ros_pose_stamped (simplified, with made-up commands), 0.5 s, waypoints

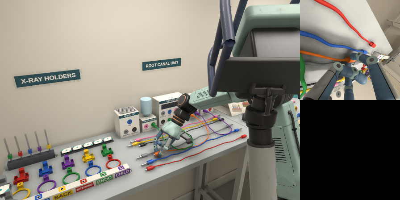R 442 206 21, -1 60 -80, -1 80 60, 19, tips 0 28 101, 12 1 144, -13 1 145. Base. Camera -197 583 553, 83 -44 -36, -47 -88 -2
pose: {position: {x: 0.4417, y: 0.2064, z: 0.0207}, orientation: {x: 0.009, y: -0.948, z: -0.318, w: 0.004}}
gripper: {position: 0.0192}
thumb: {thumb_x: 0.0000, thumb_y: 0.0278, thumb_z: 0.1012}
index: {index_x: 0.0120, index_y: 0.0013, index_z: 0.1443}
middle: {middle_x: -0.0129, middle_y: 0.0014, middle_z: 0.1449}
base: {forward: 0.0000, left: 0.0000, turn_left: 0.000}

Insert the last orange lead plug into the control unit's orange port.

pose: {position: {x: 0.3962, y: 0.1338, z: 0.1466}, orientation: {x: -0.226, y: -0.923, z: -0.304, w: -0.073}}
gripper: {position: 0.0055}
thumb: {thumb_x: 0.0000, thumb_y: 0.0277, thumb_z: 0.1012}
index: {index_x: -0.0081, index_y: -0.0024, index_z: 0.1330}
middle: {middle_x: 0.0075, middle_y: -0.0026, middle_z: 0.1339}
